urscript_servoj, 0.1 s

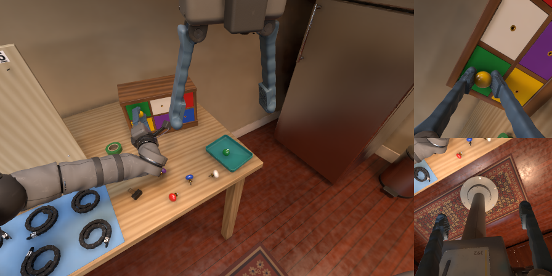R joints 127 33 -81 114 -94 127 -139, 327 -94 1255, 0 0 -100, 5 -100 0, 124. L joints 70 19 -103 81 5 -92 -109, 762 99 950, 99 15 0, 5 -35 -93, 24. Camera 100 -18 1430, 70 -16 -70, -22 -98 0
servoj([2.2221, 0.5765, -1.4112, 1.9955, -1.6335, 2.2181, -2.4338]) # right
rq_move(0) # right
servoj([1.2133, 0.3300, -1.8051, 1.4075, 0.0861, -1.6063, -1.9030]) # left
rq_move(206) # left

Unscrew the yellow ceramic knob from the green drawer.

servoj([2.2222, 0.5762, -1.4122, 1.9945, -1.6339, 2.2186, -2.4353]) # right
servoj([1.1084, 0.3431, -1.6425, 1.4023, -0.0355, -1.5427, -1.4570]) # left
rq_move(218) # left
